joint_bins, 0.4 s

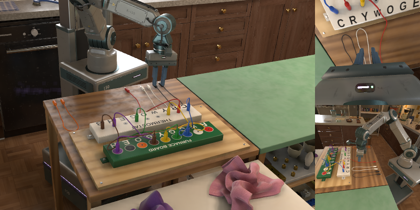R joints -119 -44 -103 98 -51 76 55, 555 -124 106, 4 -11 -99, -48 -88 8, 22. Torso joints 412. Base. Camera 1477 -1138 770, -59 65 -49, 72 69 5

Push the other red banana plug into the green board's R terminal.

140 111 131 130 157 173 82 51 128 128 128 128
